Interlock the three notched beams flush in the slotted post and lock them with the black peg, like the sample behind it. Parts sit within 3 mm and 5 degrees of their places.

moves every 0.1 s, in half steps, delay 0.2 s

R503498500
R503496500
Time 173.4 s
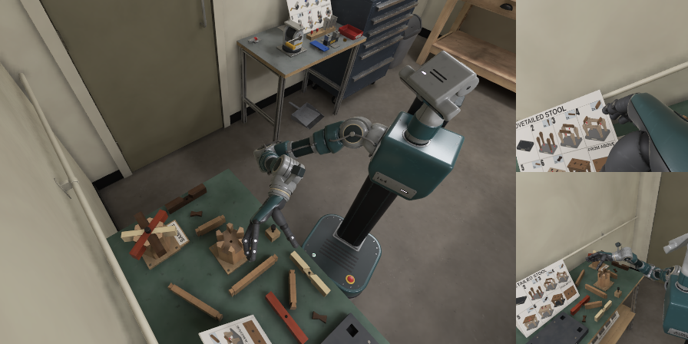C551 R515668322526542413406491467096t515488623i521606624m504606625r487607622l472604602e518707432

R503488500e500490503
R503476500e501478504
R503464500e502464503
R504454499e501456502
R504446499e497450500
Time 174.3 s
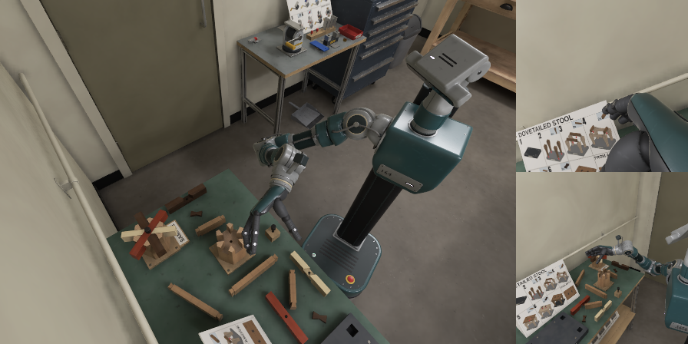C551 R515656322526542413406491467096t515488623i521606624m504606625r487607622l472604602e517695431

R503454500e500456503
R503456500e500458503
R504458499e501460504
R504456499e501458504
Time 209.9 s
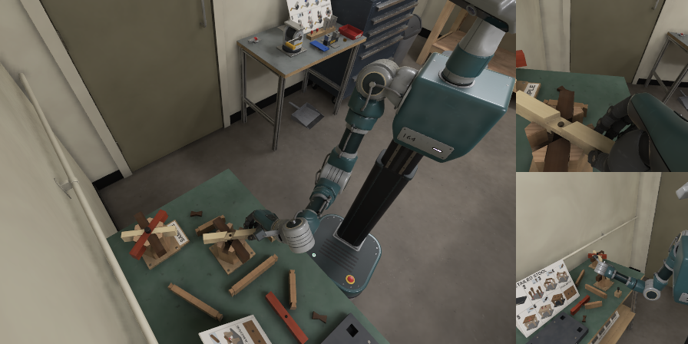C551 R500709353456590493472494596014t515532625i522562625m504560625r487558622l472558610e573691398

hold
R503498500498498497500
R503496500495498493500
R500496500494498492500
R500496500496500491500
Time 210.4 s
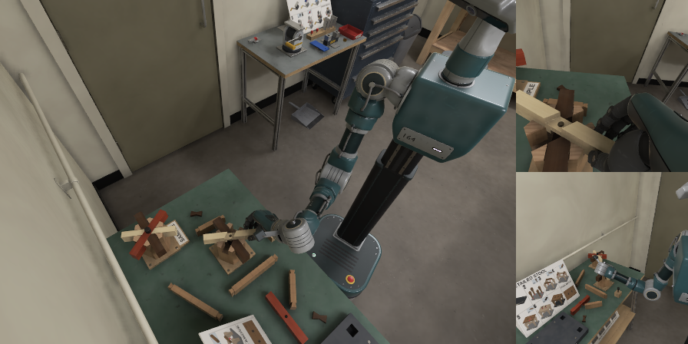C551 R500710353456590493472494596014t515532625i522562625m504560625r487558622l472558610e573691398

R500498500497500492500t498531487i498483494m501488495r501494497
R502502499
R503506500499498498500
R503510500
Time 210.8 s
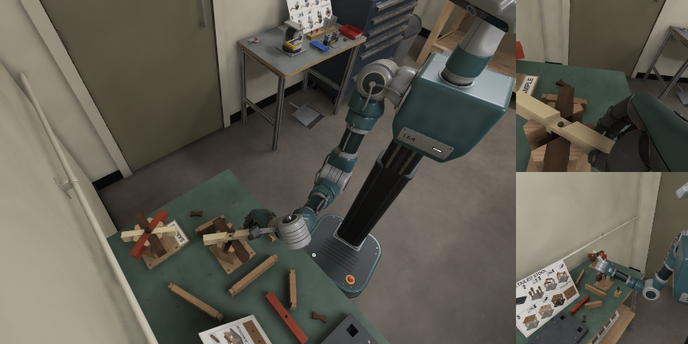C551 R500710353462592490472499596014t515532625i522562625m504560625r487558621l472558610e573691397

R503510500
R502510499m500489494r501496498
R502510499
R503510500
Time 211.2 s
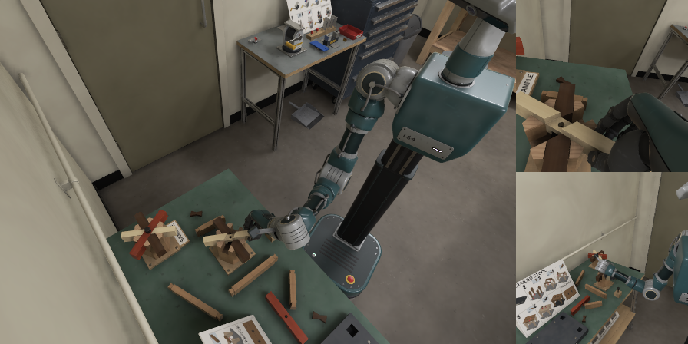C551 R500711353463592489471499596014t515532625i521562625m504560625r487557621l472558610e573691397

R503510500
R503510500
R503506500
hold
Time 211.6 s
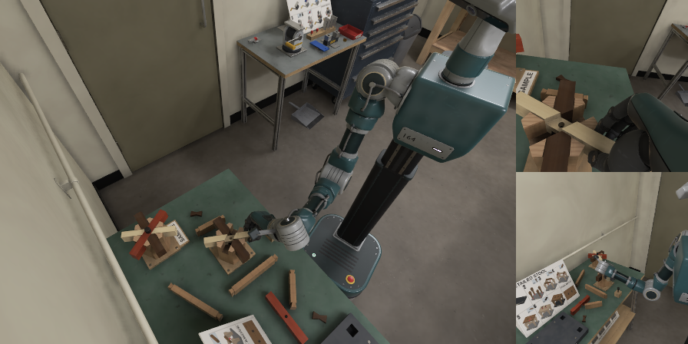C551 R500713353463592489471499596014t515532625i521562625m503560624r488558621l472558610e574691397

R502500499
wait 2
Rt498524491i500487495m501491496r500497499
Rt499508498i500495499m501497499r500499500
Rt500499500i500501500m500501500r500501500l500501500
R502500499t500499500m500501500r500501500l500502500
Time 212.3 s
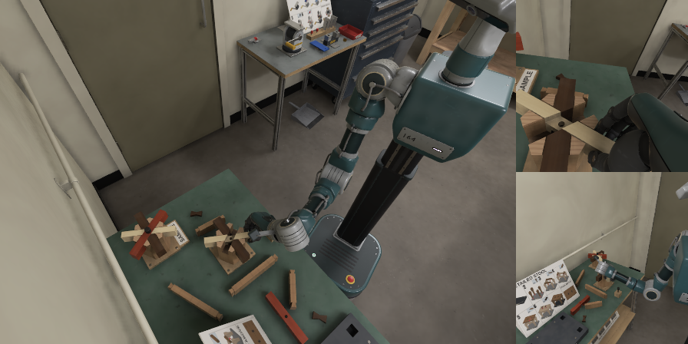C551 R500714353463592489471499596014t515532625i521562625m503560624r487558621l472558610e574691398

Rt500499500i500502500m500502500r500502500l500503500
Rt500498500i500502500m500502500r500502500l500503500
Rt500494500i500506500m500506500r500507500l500507500
Rt500490499i500513500m500511500r500512500l499514500
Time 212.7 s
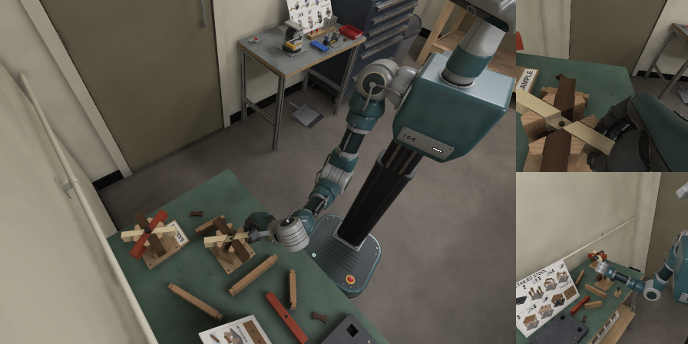C551 R500715353463592489471500596019t515529625i521564625m503562625r487560621l472560610e574691398

Rt500489499i500518499m500513500r500511500l500513500
Ri501518499r500510500l501511500
Rt500496500i501514500m501504500r500506500l501507499
Ri501504500
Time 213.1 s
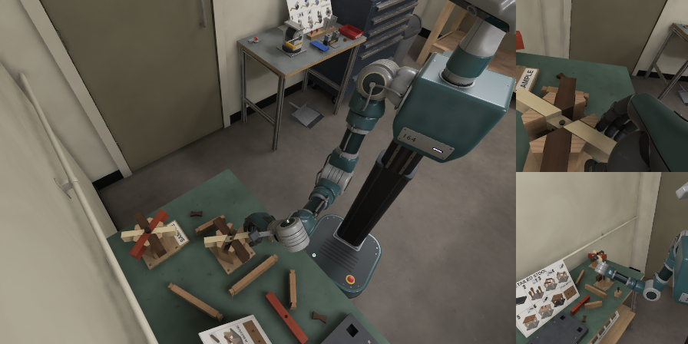C551 R500715353463592489471500596038t515520624i520573625m503573625r487571621l472573610e574691397

R506494501i500494501
R510474500i500491501
R517454500500496500500e491498501
R527442493500484500500
